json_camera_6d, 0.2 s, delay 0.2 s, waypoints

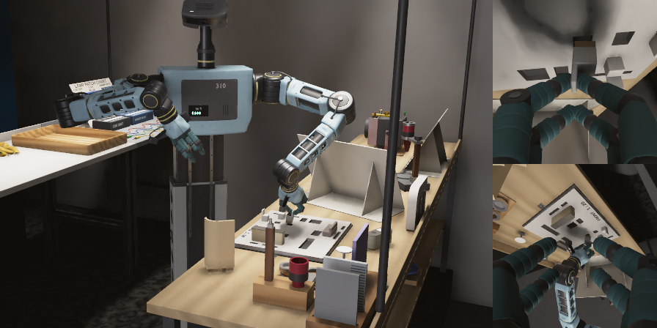R -162 -34 1911, 48 75 46, -46 -23 86, 34, tips 18 -25 131, 19 25 131, -19 25 131, -19 -25 131. L 171 153 2208, 19 58 79, -91 -21 37, 0, tips 19 6 130, 19 -8 130, -19 -5 130, -19 5 130. Base. Camera 743, 2 -97 -25
{"right": {"position": [-0.162, -0.034, 1.911], "rotation": [-0.749, 0.621, -0.231, -0.458, -0.232, 0.858], "gripper": 0.034, "thumb": [0.018, -0.025, 0.131], "index": [0.019, 0.025, 0.131], "middle": [-0.019, 0.025, 0.131], "ring": [-0.019, -0.025, 0.131]}, "left": {"position": [0.171, 0.153, 2.208], "rotation": [-0.379, 0.790, -0.483, -0.906, -0.209, 0.368], "gripper": 0.000, "thumb": [0.019, 0.006, 0.130], "index": [0.019, -0.008, 0.130], "middle": [-0.019, -0.005, 0.130], "ring": [-0.019, 0.005, 0.130]}, "base": [0.000, 0.000, 0.000]}

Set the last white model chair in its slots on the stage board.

{"right": {"position": [-0.162, -0.034, 1.911], "rotation": [-0.749, 0.620, -0.231, -0.457, -0.232, 0.858], "gripper": 0.034, "thumb": [0.018, -0.025, 0.131], "index": [0.019, 0.025, 0.131], "middle": [-0.019, 0.025, 0.131], "ring": [-0.019, -0.025, 0.131]}, "left": {"position": [0.172, 0.159, 2.208], "rotation": [-0.388, 0.786, -0.481, -0.899, -0.207, 0.386], "gripper": 0.000, "thumb": [0.019, -0.019, 0.113], "index": [0.019, 0.030, 0.100], "middle": [-0.019, 0.029, 0.101], "ring": [-0.019, -0.029, 0.101]}, "base": [0.000, 0.000, -0.001]}
